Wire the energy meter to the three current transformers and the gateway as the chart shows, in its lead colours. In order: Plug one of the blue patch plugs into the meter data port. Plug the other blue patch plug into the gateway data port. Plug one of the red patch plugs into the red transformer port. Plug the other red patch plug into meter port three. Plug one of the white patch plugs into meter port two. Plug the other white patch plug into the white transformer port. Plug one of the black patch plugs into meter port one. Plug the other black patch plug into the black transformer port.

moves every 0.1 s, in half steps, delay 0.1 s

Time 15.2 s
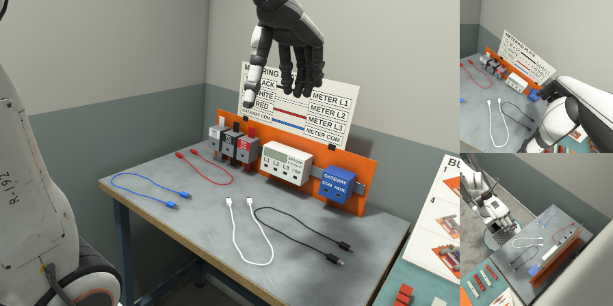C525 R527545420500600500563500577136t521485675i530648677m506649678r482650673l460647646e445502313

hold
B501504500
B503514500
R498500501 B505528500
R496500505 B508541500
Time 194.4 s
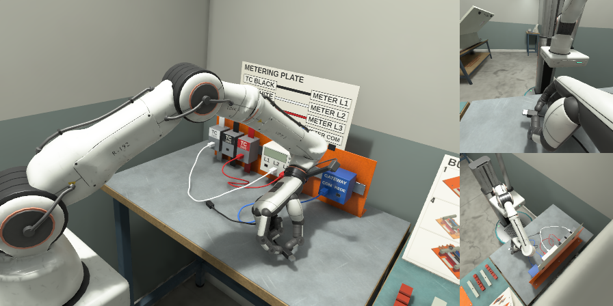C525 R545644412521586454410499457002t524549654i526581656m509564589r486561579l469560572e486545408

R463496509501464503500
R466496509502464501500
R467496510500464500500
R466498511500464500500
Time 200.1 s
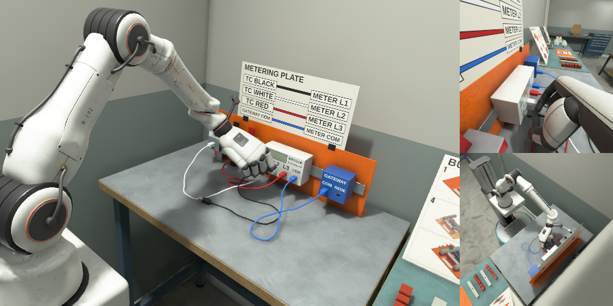C525 R538632498538586535570498428001t524550655i526581657m509564589r486561579l469560572e448524419

R504506498
hold
R504506501
hold
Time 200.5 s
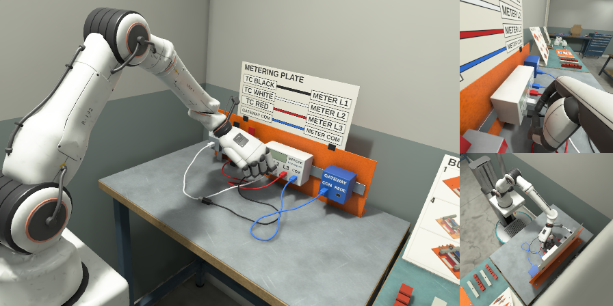C525 R538632498538586535570498429002t524549655i526581656m509564589r486561579l469560572e448524419

hold
hold
R499502497
R496500495
R489500488
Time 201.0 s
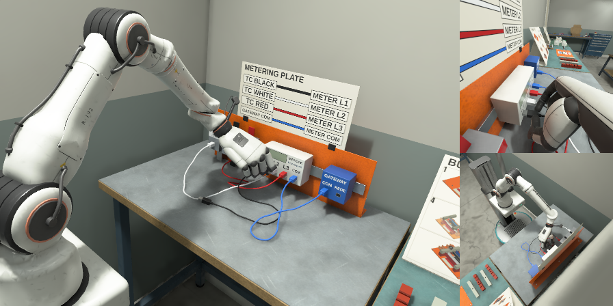C525 R538632498538586535570498429002t524549655i526581656m509564589r486561579l469560572e448524419

R483500479
R486498481
hold
hold
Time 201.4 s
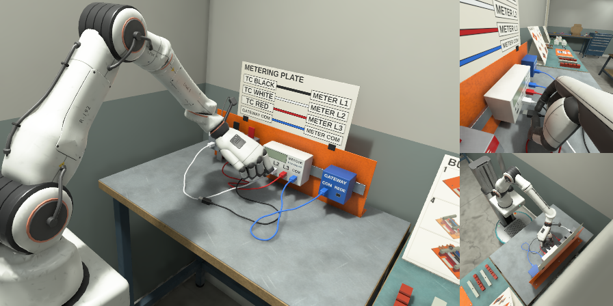C525 R536632495537586535570499429002t524549655i526581657m509564589r486561579l469560572e447522417

hold
R502496504501502498500
R505494510504506498500
R508496513
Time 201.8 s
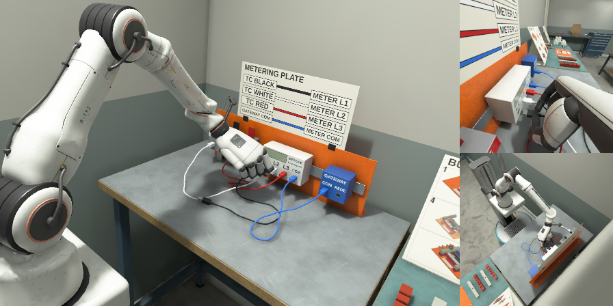C525 R536631496538585536570499428002t524549655i526581657m509564589r486561579l469560572e447522417

R509498508
R508500505
R507498504
R505500503
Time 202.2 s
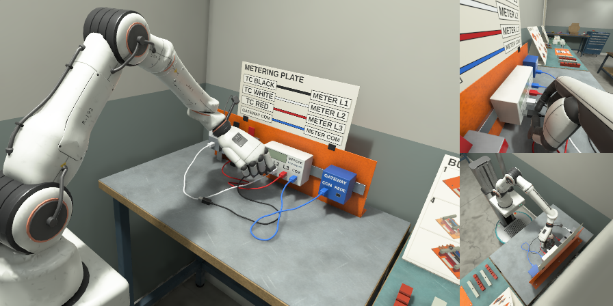C525 R538631498539585536568499427002t524549655i526581657m509564589r486561579l469560572e448524419

R503502499
hold
R503502499
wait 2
R503502502
R505502503
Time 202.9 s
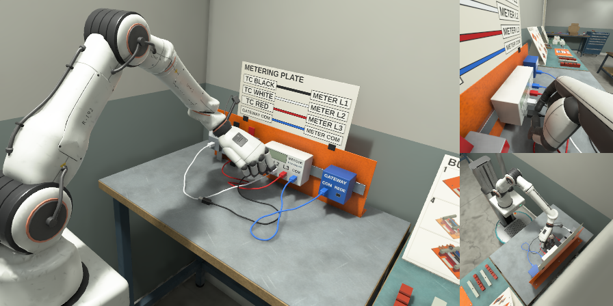C525 R538631498539585535568499427002t523549655i526581657m509564589r486561579l469560572e448524419

R505502503500498500500
hold
hold
R505504503
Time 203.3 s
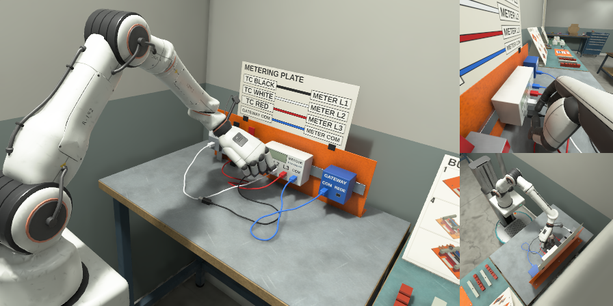C525 R538631499540585535568499427001t523550655i526581657m509564589r486561579l469560572e448524419

R507504504
R509504508
R510504511
R509504508
hold
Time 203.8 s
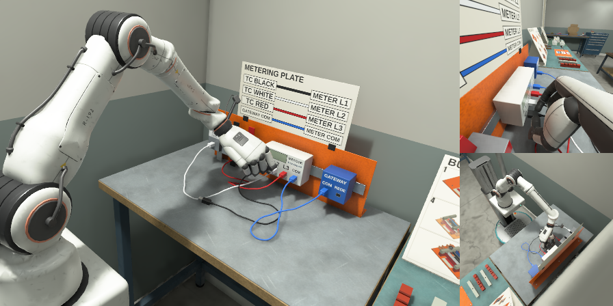C525 R539631499540585535568498426001t523550655i526581656m509564589r486561579l469560572e449525420

hold
R502502501499498502500t503511495i502490495m500500501r500500501l501499501
R496498495497498501500t502506497i501496497m500499507r500497504l501499502
R497498493493498500500t502500499i500503499m499501510r500499507l501497507
R495500492489500498500t501497500i499505500m499499514r500498508l501497511
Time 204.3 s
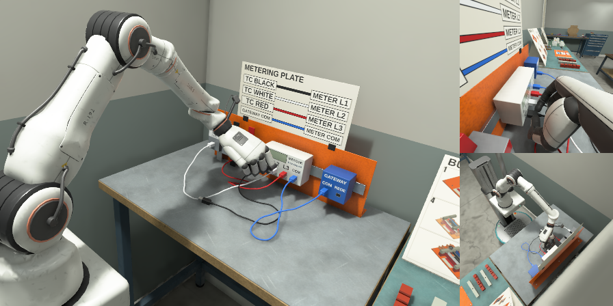C525 R539631499540585533568497427001t524549655i526582656m509563593r486559582l469559574e448525420

R490502489484502495500i499505500r500499506
R486504489479504491500r500500503
R488506490477504492500m500500502r500500503l500500502
R489506491478504493500i500499500r500500503
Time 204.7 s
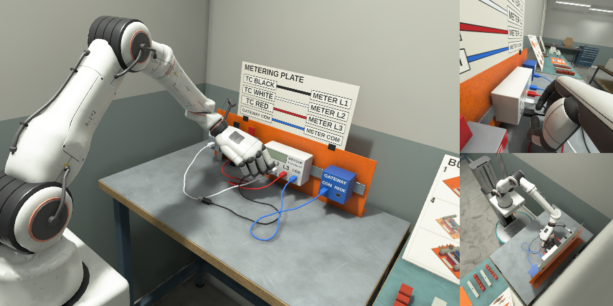C525 R537632497544587521566484427007t525547655i525588656m509562605r486558589l470556584e448528423

R494502494486504496500
Rr500499502
Rr500499502
hold
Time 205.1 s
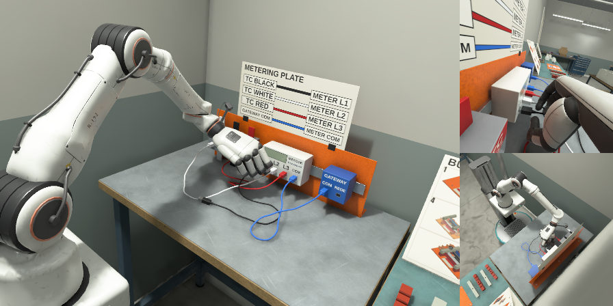C525 R536633495547588513564476427007t524546655i525587657m509562605r486557593l469556585e447531427

Rt500503500i500497500
Rt500505500i501495500
R501496498
Rt500503500i501495500
Rt500503500i500495500
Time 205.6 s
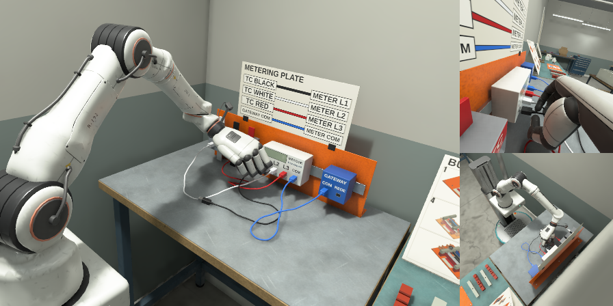C525 R536633496547588513564476427000t525551655i526583657m509562605r486557594l469556585e447531427

Ri500495500
R501498498t500503500i500495500
R502500501t500504500i501495500
R505502503t500499500i501494500
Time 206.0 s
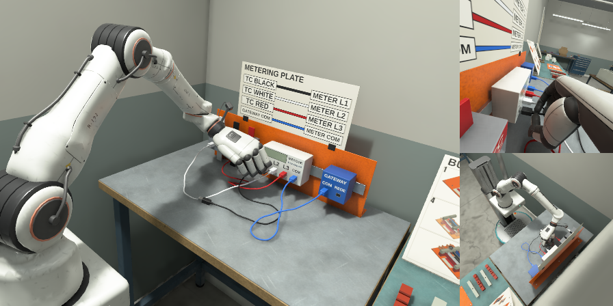C525 R536632496547588513564476427000t524553655i526578657m509562605r486557594l469556585e448531427

R507500507t500502499i500496498
R510498511t501507496i501492495m500500497r500500497l501500497
R511498512t502513494i502489493m500500495r500500496l501501496
R513498513501502498500t503514494i502487493r500500496
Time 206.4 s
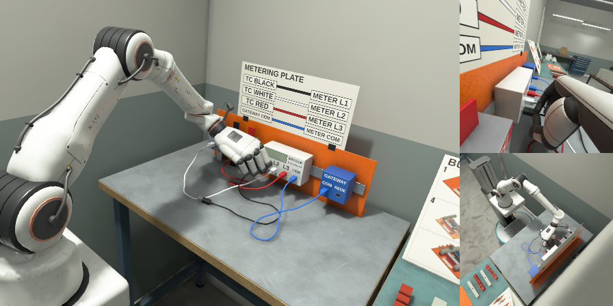C525 R537633497547588512564476427000t522554654i526576657m509562604r486557592l470556583e448533428

R514496516501504498500m500500495r500500496l501501496
R512498518500504500500m500500496r500500496
Ri503487493m500500496r500501496l501501497
Rm500500496r500501496l500501497
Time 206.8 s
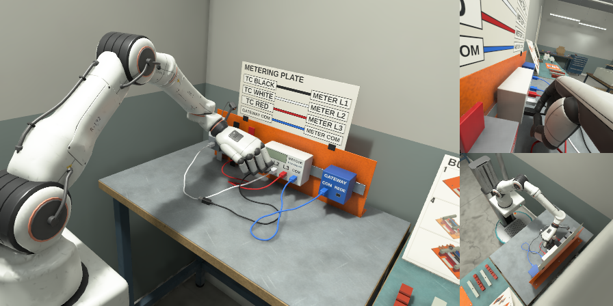C525 R538633498547587511561476425000t521556653i526577657m509562598r486557587l470557578e449536430

R507496507m500500496r500501496l500501497
R503496502500494500500m500500496r499501496l500501497
R500496500m500500496r499501497l500501497
R498496496499494502500
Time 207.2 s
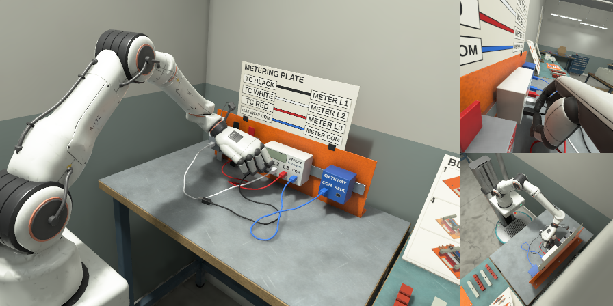C525 R538633498547587513563477426000t522556654i528577657m509562593r486558582l470558575e449535429

Rm500501497r500502498l500501498
hold
Rt503510495i501488493m500502499
Rt503511495i501487493r499502499
hold
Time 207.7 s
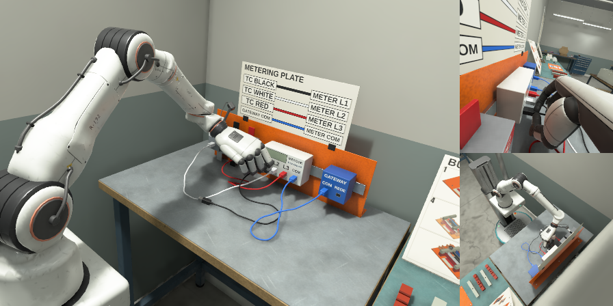C525 R538633498547588513564477427000t523556654i528577658m509564589r486561580l469560572e449533429

R498498496
hold
hold
R496496495
Rt502506496i500492494m500499503r500499502l501499502
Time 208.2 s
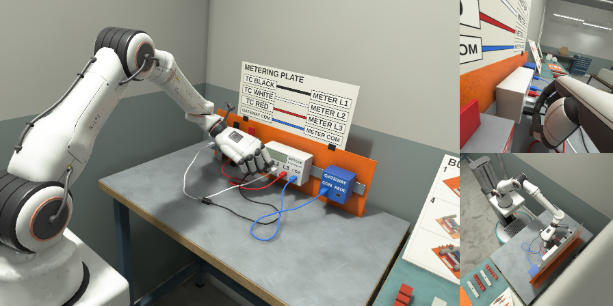C525 R538633497547588513564477427000t524555654i528577658m509564589r485561579l469560572e448533428

R496496495t501496499i499503497m500497510r500498505l501497507
R494494494t501490502i498511499m500500511r501495510l502495509
R494488491t501489502i498512500m500500509r500497511l501497509
R494482491t500491501i498510501m500500503
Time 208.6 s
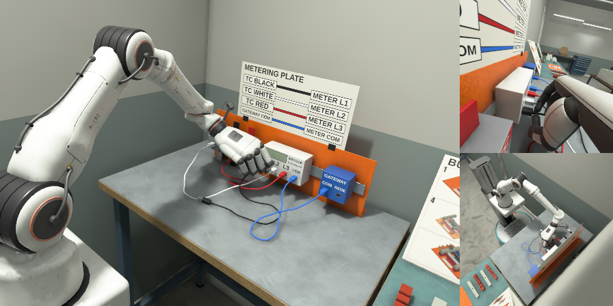C525 R537632497546588513564477427002t525549655i526583656m509563599r486557587l470555580e448533428

R495476492t500497499i499503500m500500503r500501504
R493464493m500500503r500500502l500500502
R492446495500492500500t500501500
R491428499502484501500m500500502
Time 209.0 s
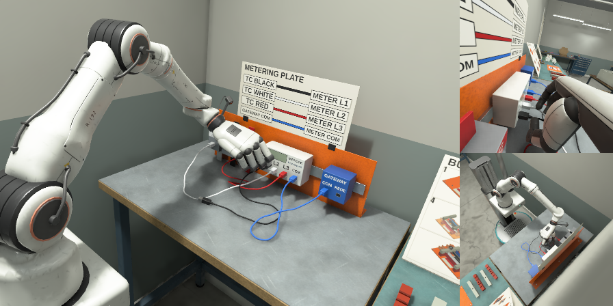C525 R535626496546588514565477428011t525544654i525589656m509563603r486557593l470555584e447529425

R493426503502476501500m500499502
R495436504502468504500
R493452503502464504500
R494462501502464504500
